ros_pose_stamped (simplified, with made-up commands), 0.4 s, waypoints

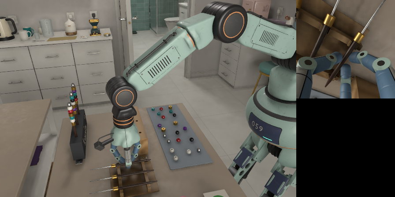R 625 -70 29, 1 0 -100, -29 -96 0, 13, tips 0 -15 146, 12 8 147, -12 7 147. Base. Camera 816 456 562, -41 -78 -48, -88 48 -3
pose: {position: {x: 0.6248, y: -0.0697, z: 0.0286}, orientation: {x: -0.989, y: 0.146, z: -0.002, w: 0.002}}
gripper: {position: 0.0134}
thumb: {thumb_x: 0.0000, thumb_y: -0.0150, thumb_z: 0.1465}
index: {index_x: 0.0124, index_y: 0.0075, index_z: 0.1466}
middle: {middle_x: -0.0124, middle_y: 0.0075, middle_z: 0.1466}
base: {forward: 0.0000, left: 0.0000, turn_left: 0.000}

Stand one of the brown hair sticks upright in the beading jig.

gripper: {position: 0.0039}
thumb: {thumb_x: 0.0000, thumb_y: -0.0160, thumb_z: 0.1465}
index: {index_x: 0.0054, index_y: 0.0038, index_z: 0.1470}
middle: {middle_x: -0.0065, middle_y: 0.0040, middle_z: 0.1469}
base: {forward: -0.0001, left: -0.0003, turn_left: 0.000}
